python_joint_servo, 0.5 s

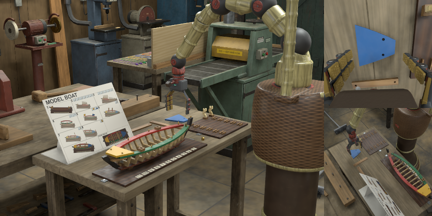R joints 2 48 32 65 0 35 89, 700 -22 47, -1 0 -100, -100 2 1, 114. Torso joints 415. Camera -837 1945 828, 62 -73 -29, -77 -64 0
arm.servo_j([0.034, 0.835, 0.564, 1.129, 0.004, 0.615, 1.552])
arm.gripper.move(0.114)
torso.move(0.415)

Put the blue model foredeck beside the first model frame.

arm.servo_j([0.054, 0.895, 0.562, 1.088, 0.002, 0.589, 1.565])
